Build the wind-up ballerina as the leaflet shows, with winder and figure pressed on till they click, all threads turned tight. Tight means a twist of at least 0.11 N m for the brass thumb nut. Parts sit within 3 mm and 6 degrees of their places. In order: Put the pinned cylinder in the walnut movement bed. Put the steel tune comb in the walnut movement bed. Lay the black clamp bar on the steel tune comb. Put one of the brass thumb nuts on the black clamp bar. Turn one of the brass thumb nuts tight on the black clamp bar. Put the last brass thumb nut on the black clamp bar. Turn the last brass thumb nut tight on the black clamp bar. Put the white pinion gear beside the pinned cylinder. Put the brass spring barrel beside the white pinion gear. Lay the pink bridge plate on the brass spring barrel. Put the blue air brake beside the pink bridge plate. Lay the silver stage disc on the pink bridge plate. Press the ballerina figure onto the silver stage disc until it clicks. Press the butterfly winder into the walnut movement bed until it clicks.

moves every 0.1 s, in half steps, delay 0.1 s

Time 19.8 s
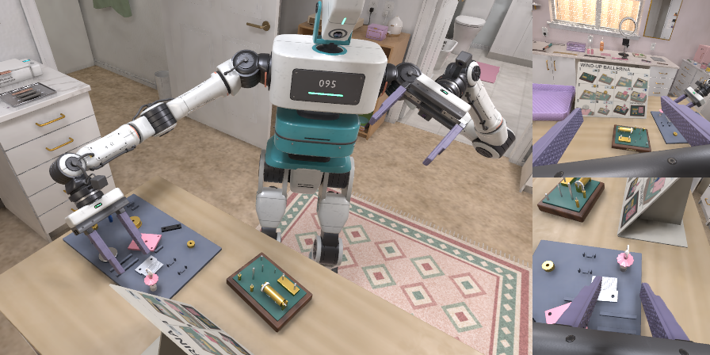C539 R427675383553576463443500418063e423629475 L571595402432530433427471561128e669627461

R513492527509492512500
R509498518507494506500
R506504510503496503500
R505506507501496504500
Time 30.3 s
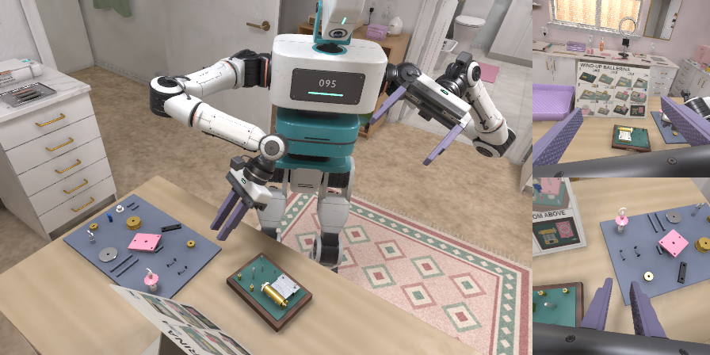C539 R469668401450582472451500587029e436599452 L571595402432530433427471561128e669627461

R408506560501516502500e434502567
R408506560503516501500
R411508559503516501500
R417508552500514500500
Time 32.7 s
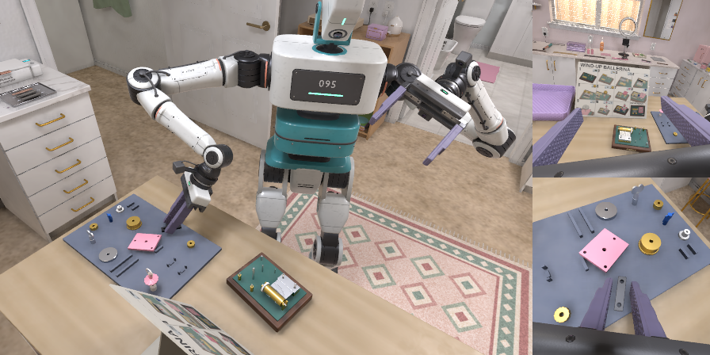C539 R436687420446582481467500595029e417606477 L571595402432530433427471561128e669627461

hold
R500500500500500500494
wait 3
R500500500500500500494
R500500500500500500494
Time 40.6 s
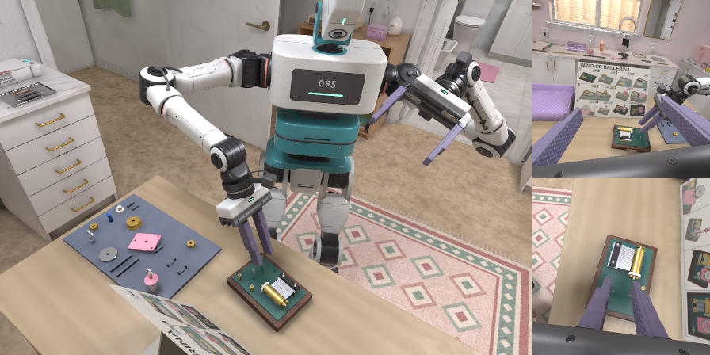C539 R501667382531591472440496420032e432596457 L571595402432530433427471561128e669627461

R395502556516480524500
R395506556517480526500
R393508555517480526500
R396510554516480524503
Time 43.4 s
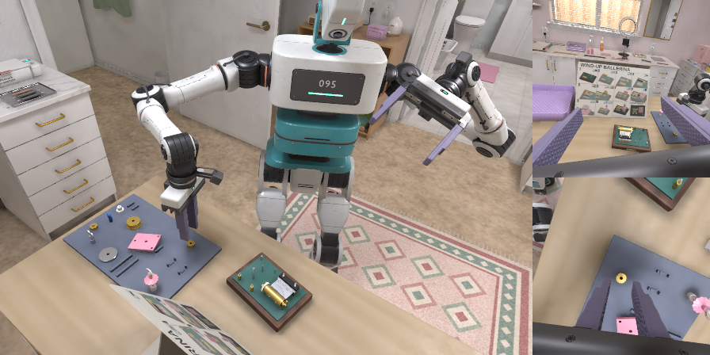C539 R455675405500600499468500405035e421618472 L571595402432530433427471561128e669627461

hold
Re506514498
R500500500
hold
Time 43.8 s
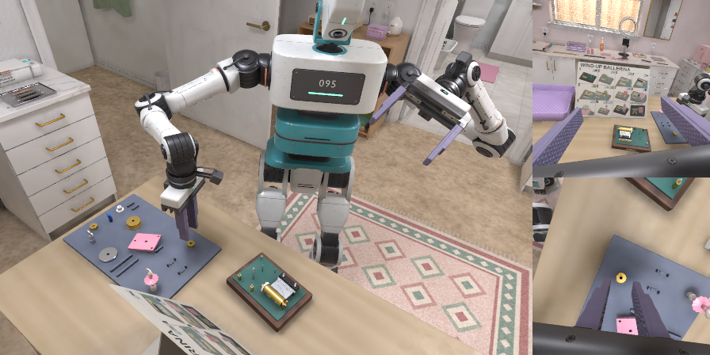C539 R455676405500600500468500405035e422622472 L571595402432530433427471561128e669627461

hold
R500518500
R502534499
R502544499
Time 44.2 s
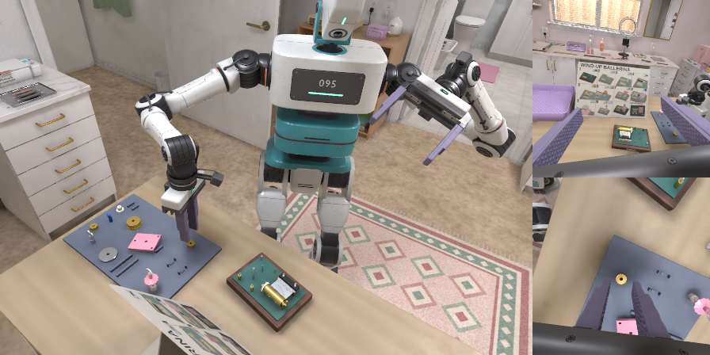C539 R455679406500600500468500405035e423624473 L571595402432530433427471561128e669627461

R502542499
R502534499
R500524500
R500516500
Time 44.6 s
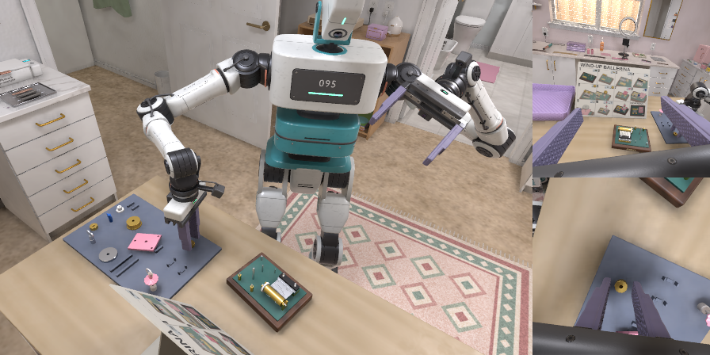C539 R455687405500600500468500405035e423626473 L571595402432530433427471561128e669627461

R500508500
R500504500
hold
hold
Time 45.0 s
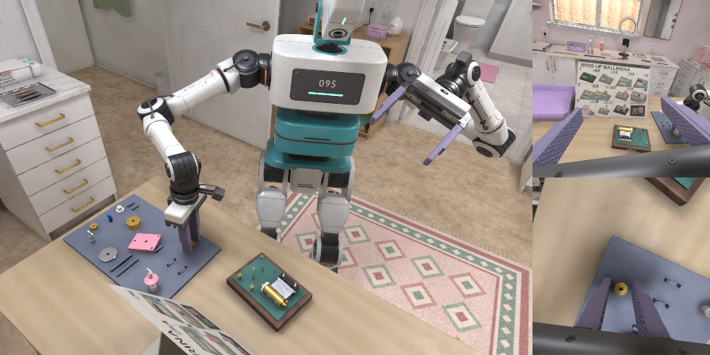C539 R455688405500600499468500405035e423627473 L571595402432530433427471561128e669627461

hold
R500498500501500502494
hold
hold
hold
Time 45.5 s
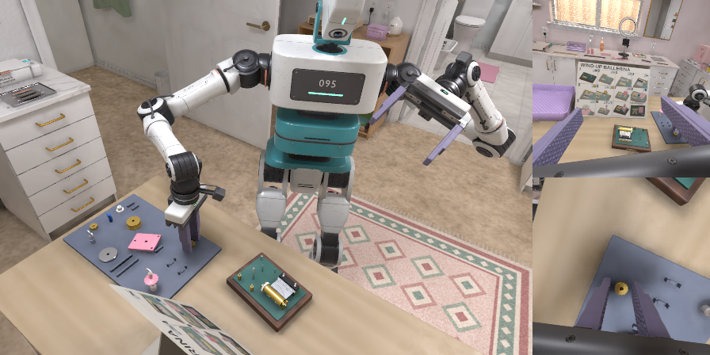C539 R455688405499600500468500405035e423627473 L571595402432530433427471561128e669627461

hold
R500500500499500498494
hold
R500500500500500500494
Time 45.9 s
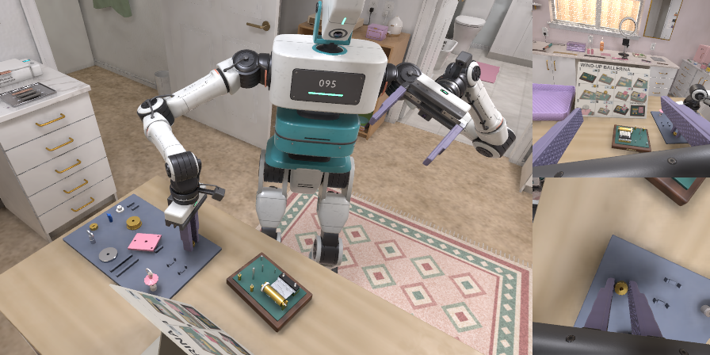C539 R455688405500600500468500405023e423627473 L571595402432530433427471561128e669627461

hold
R500500500500500500494
hold
R500500500500500500494
R502492499
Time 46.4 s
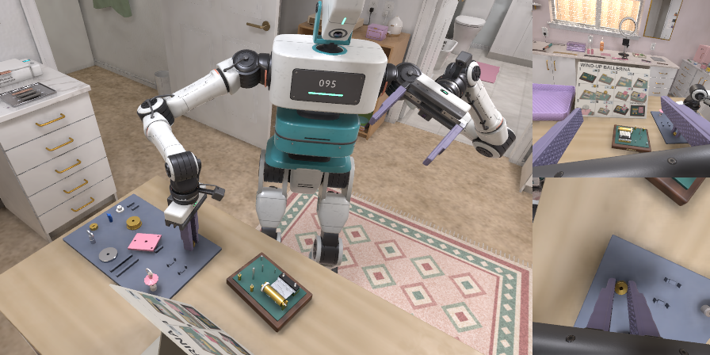C539 R455688405500600500468500405020e423627473 L571595402432530433427471561128e669627461

R502476499
R518460491500492500500
R545448478500482500500
R570446466500472500500
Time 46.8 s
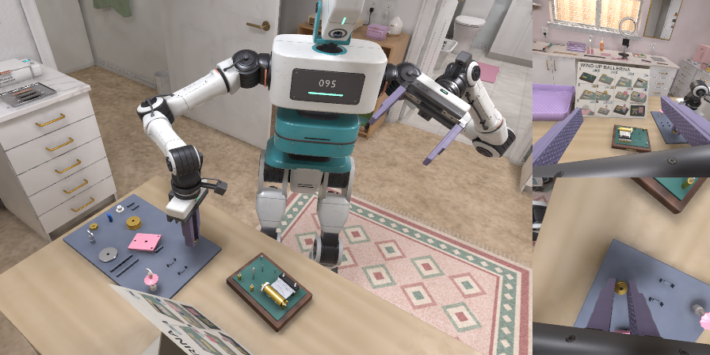C539 R458682404500600499472499404020e424625472 L571595402432530433427471561128e669627461

R585454458501466502500
R590464456500464500500e553474427
R593470457500462500500e555468433
R593476457499462498500e557466439
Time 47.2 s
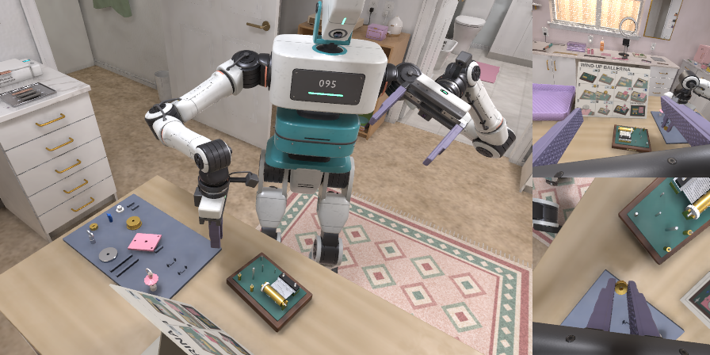C539 R479671394500600500501500400020e437620454 L571595402432530433427471561128e669627461

R594484454499464498500e565472442
R594490454497464499500e573482445
R592498455498462501500e578486452
R588504457498464501500e582490457
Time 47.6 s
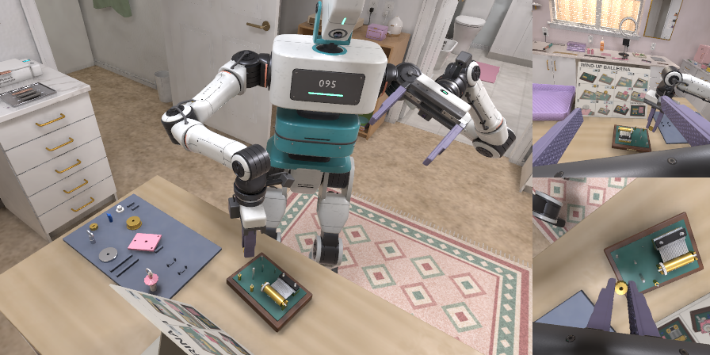C539 R499669385500600500529500404020e453615442 L571595402432530433427471561128e669627461

R585506458497466499500
R571508468497472499500
R551508476498480501500
R530510484500488500500
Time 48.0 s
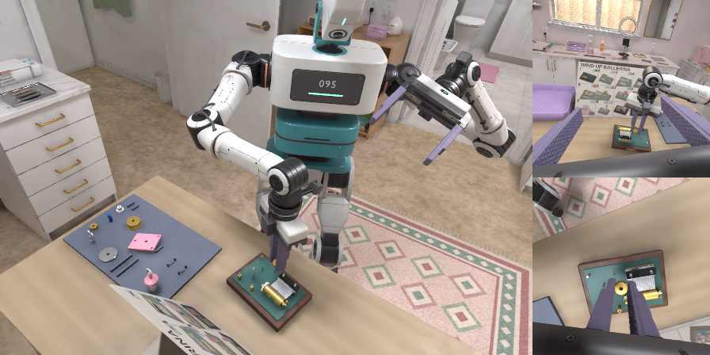C539 R514671378500600500547500412020e466614436 L571595402432530433427471561128e669627461

R516514492499494498500
R506514498
R500510500
R500506500
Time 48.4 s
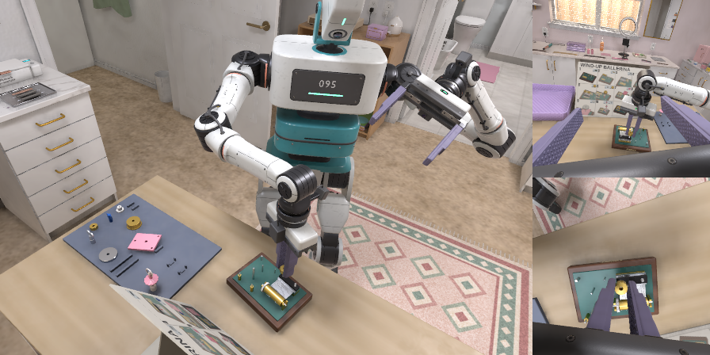C539 R517674376500600499551499414020e470615435 L571595402432530433427471561128e669627461

hold
R500500500
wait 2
R500502500
R501504502
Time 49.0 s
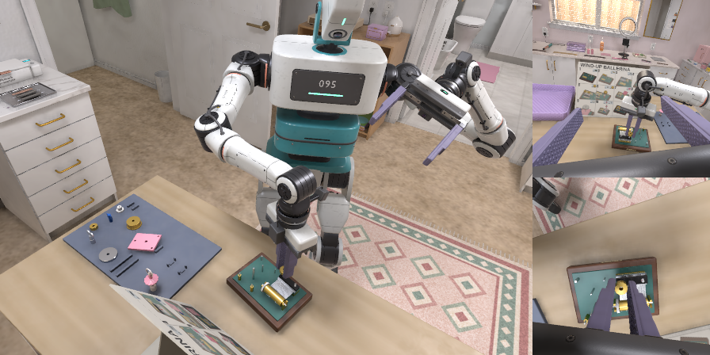C539 R517674376500600499550499414020e470615435 L571595402432530433427471561128e669627461

R501506502
R500506500
R500508500
R500510500
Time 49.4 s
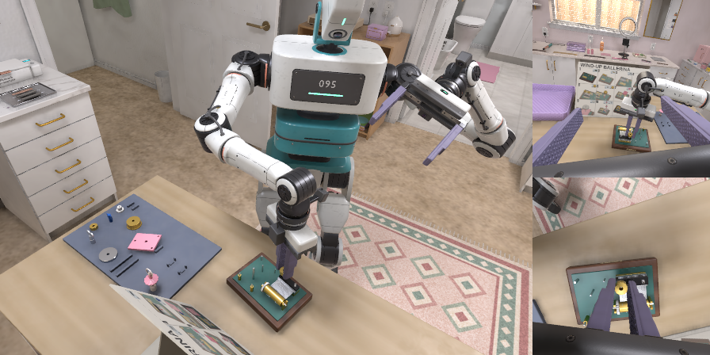C539 R517675376500600499550499414020e470615436 L571595402432530433427471561128e669627461

R500510500
R500508500
hold
hold
hold
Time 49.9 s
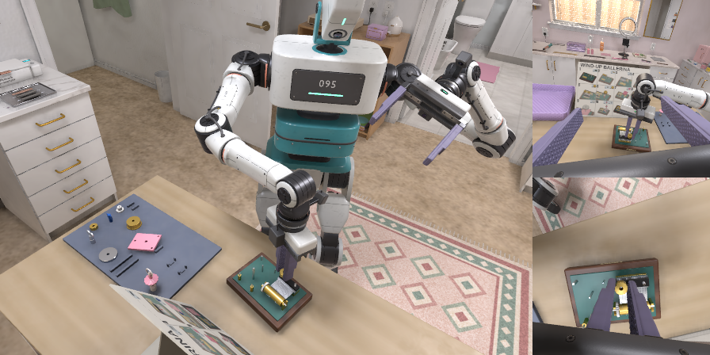C539 R517677376500600499550499414020e471616436 L571595402432530433427471561128e669627461

R500504500500542500490
R500504500502586499500
R500504500502604499500
R498504501500604500500
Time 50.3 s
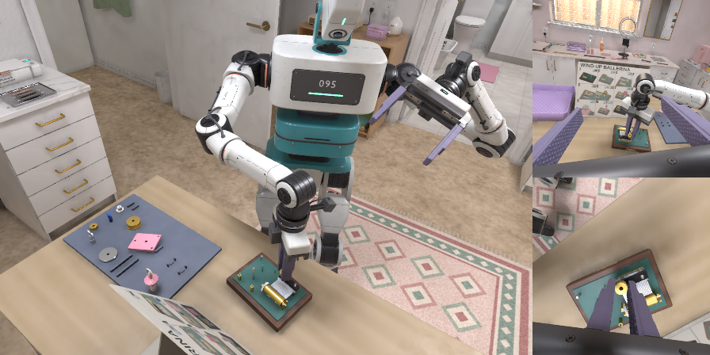C539 R517677376500600500502500400019e471617436 L571595402432530433427471561128e669627461

R498504501500604500500
R499504503502606499500
R499504503502606499500
R499504503502604499500e507516502
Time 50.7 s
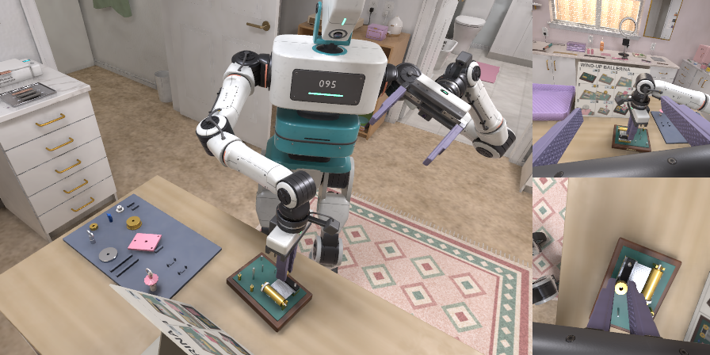C539 R517677376500600499439500421019e471618436 L571595402432530433427471561128e669627461

R501504502502604499500
R501504504502604499500
R501504504502606499500
R501504504502606499500
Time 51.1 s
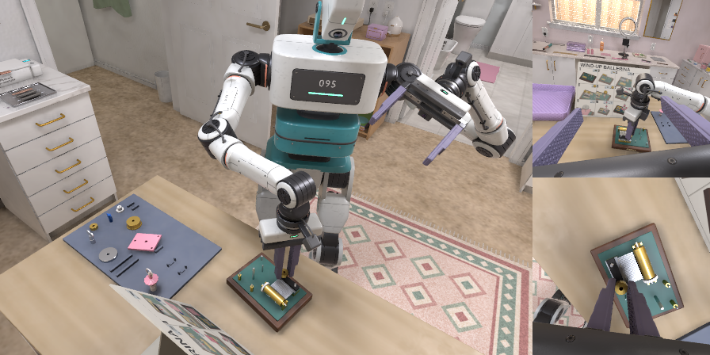C539 R517677376500600500400500496019e473621436 L571595402432530433427471561128e669627461

R501504504502604499500
R501504504501604497500
R501504504501604497500e506520504
R503504503501604497500
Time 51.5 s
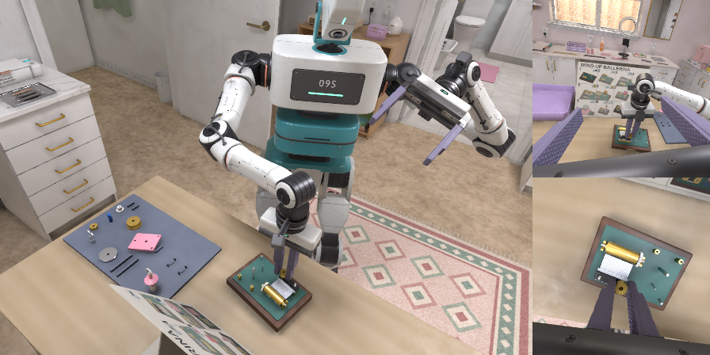C539 R517677376500600500426500567019e474623437 L571595402432530433427471561128e669627461

R503504503502606499500
R503504503502606499500
R503504503501604497500
R503504501499604498500
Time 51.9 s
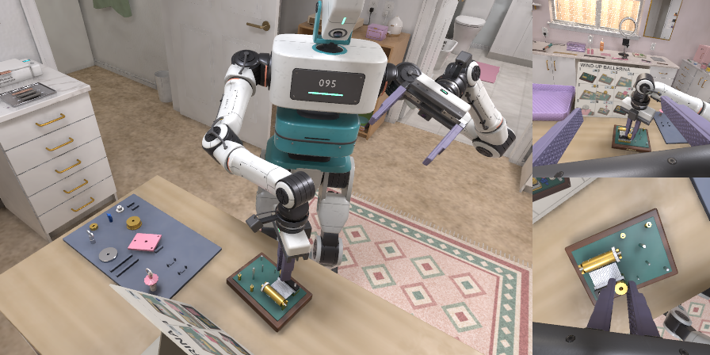C539 R517677376500600500485500599019e475625437 L571595402432530433427471561128e669627461

R503504501500604500500
R504504500502598499510
R504504500502562499506
hold
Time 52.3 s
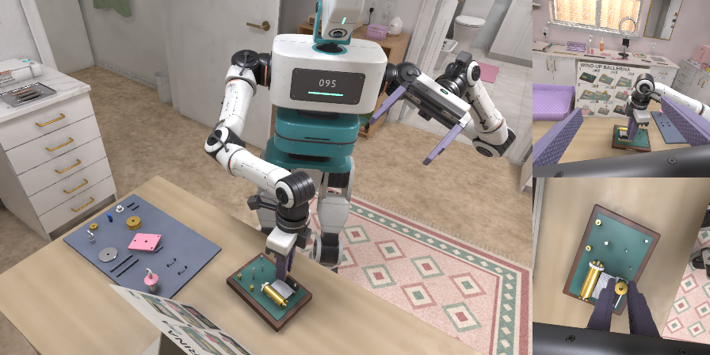C539 R517677376500600500556500583019e477628438 L571595402432530433427471561128e669627461

R503504501499504498500
hold
R500500500500500500500
R500498500500492500500
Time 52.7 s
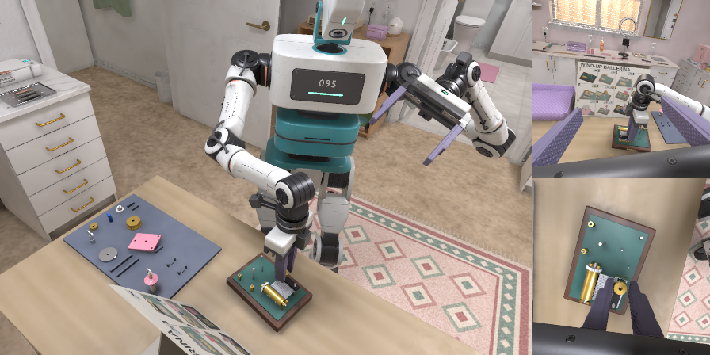C539 R517677376501600500557500582025e477628438 L571595402432530433427471561128e669627461

R500500500500454500500e499498498
R500500500500412500500
R500500500500392500500
R500498500500390500500
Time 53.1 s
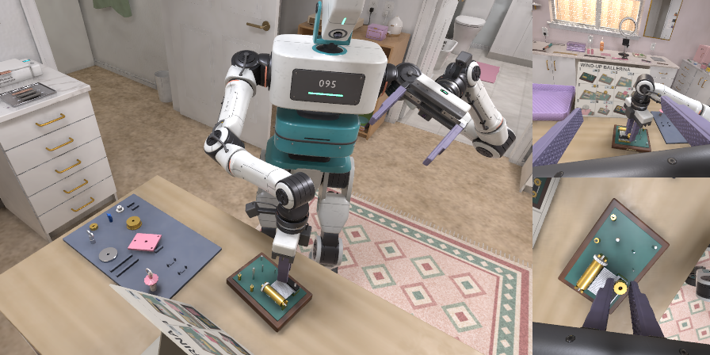C539 R517677377501600500506500600025e476627437 L571595402432530433427471561128e669627461

R500500500500390500500
R500500500500390500500
R499500498500388500500
R500500500499388498500
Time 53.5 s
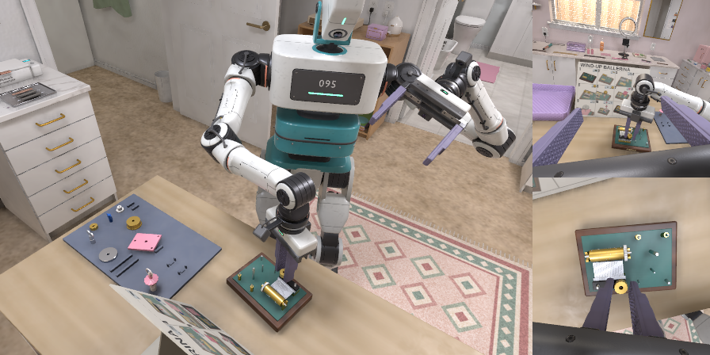C539 R517677376500600501431500572025e474623436 L571595402432530433427471561128e669627461

R500500500499390498500e494494500
R500500500498390501500
R500500500498388501500
R500500500500388500500
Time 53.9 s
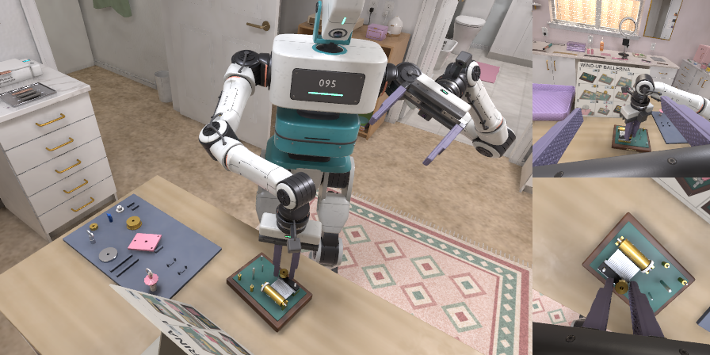C539 R517677377500600500400500497025e473621436 L571595402432530433427471561128e669627461

R500500500500390500500
R500500500500390500500
R500500500500390500500
R500500500500388500500
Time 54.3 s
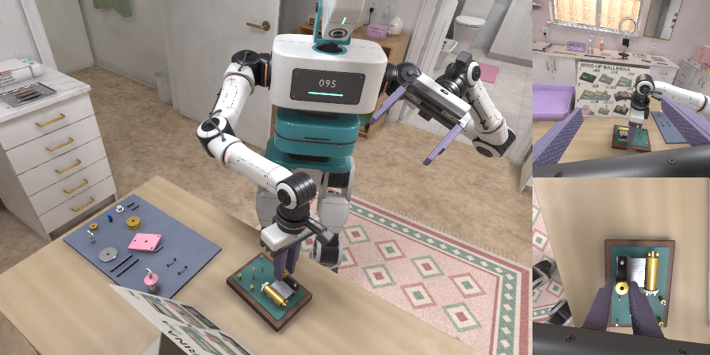C539 R517677377500600500435500424025e472618436 L571595402432530433427471561128e669627461

R500498500500388500500e499496498
R500500500500390500500
R500502500500390500500
R499500498500390500500
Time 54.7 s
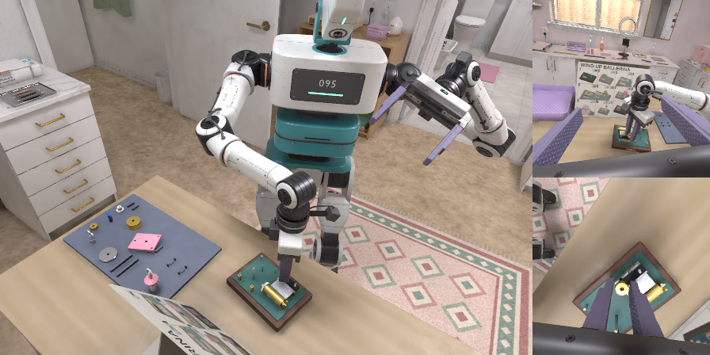C539 R517677376500600499502499400025e471618436 L571595402432530433427471561128e669627461

R500498500500388500500
R500498500500388500500
R500500500500390500500
R500502500500390500500
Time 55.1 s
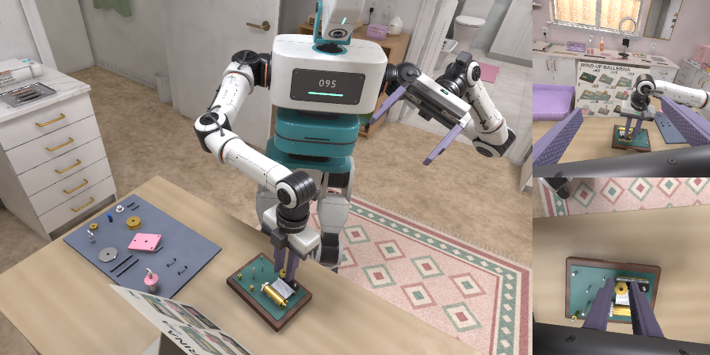C539 R517677376500600499582499442025e470615436 L571595402432530433427471561128e669627461

R500500500500388500500
R500500500500388500500
R500500500500390500500
R500500500500398500500
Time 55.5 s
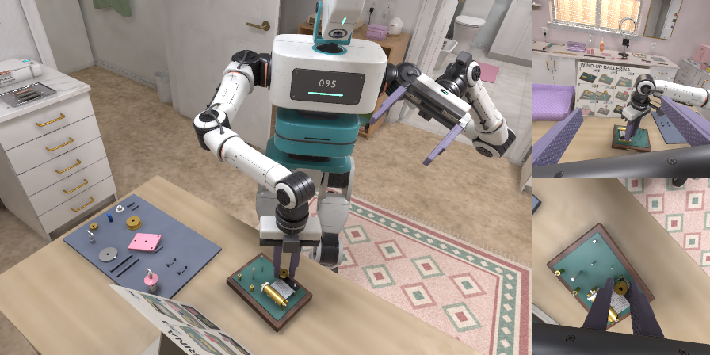C539 R517677376501600500598499522025e470613435 L571595402432530433427471561128e669627461

R500500500498436501500
R502500499498476501500
hold
hold
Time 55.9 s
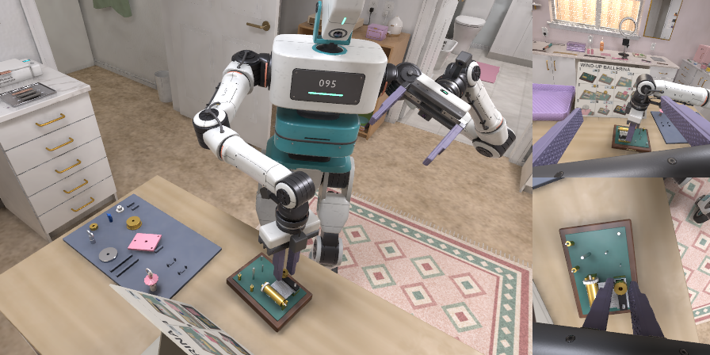C539 R517677376501600499587500549025e469613435 L571595402432530433427471561128e669627461

R498500501
R498500501500500500475
hold
hold
R500500500
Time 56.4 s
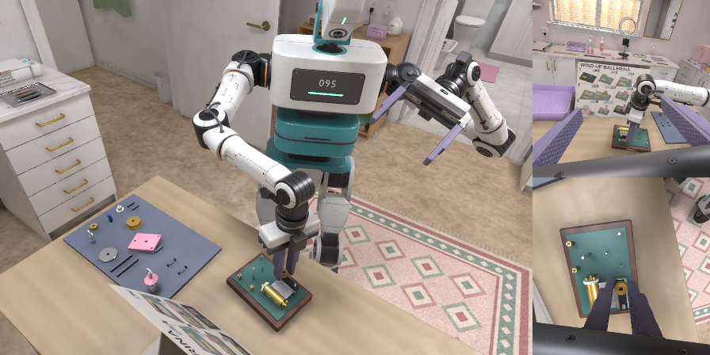C539 R517677376501600499587500549020e469613435 L571595402432530433427471561128e669627461

R500500500502508499500
R500500500502546499500e504510500
R500500500500588500500
R500500500500608500500
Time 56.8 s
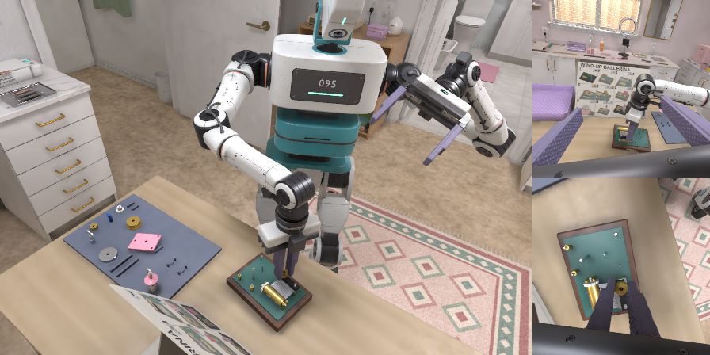C539 R517677376501600500593500536020e470613435 L571595402432530433427471561128e669627461

R500500500500610500500
R500500500500610500500
R498500501500612500500
R498500501500612500500
